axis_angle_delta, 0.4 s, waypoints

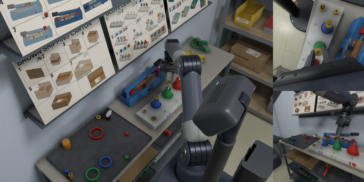R 457 -362 1003, -14 21 -97, 83 56 0, 26. Base. Camera -157 665 2114, 45 -54 -71, -77 -64 0

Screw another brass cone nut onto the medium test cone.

position: 0.0 -0.6 0.0; rotation: -0.29 -0.23 0.93 1.3; gripper: 1.6
base: 0.0 0.0 0.0
